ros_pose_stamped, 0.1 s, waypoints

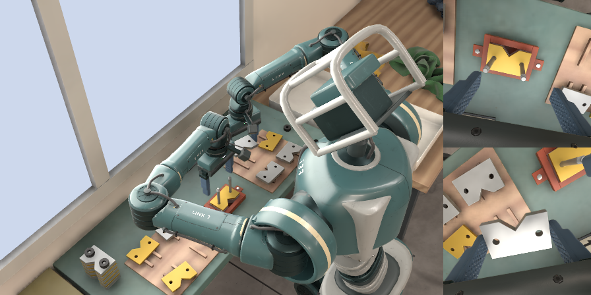R 436 -139 121, 0 0 -100, 31 95 0, 82. L 404 19 124, 0 0 -100, -1 100 0, 95. Base. Camera -247 761 1220, 46 -54 -70, -79 -62 -4
right_pose: {position: {x: 0.4362, y: -0.1390, z: 0.1208}, orientation: {x: -0.158, y: -0.987, z: 0.002, w: 0.001}}
right_gripper: {position: 0.0820}
left_pose: {position: {x: 0.4042, y: 0.0192, z: 0.1237}, orientation: {x: -0.006, y: 1.000, z: 0.001, w: 0.002}}
left_gripper: {position: 0.0948}
base: {forward: 0.0000, left: 0.0000, turn_left: 0.000}

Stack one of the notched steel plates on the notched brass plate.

right_pose: {position: {x: 0.4318, y: -0.1171, z: 0.1208}, orientation: {x: -0.155, y: -0.988, z: 0.001, w: 0.001}}
right_gripper: {position: 0.0723}
left_pose: {position: {x: 0.4173, y: 0.0675, z: 0.1237}, orientation: {x: -0.002, y: 1.000, z: 0.001, w: 0.002}}
base: {forward: -0.0003, left: 0.0003, turn_left: 0.000}
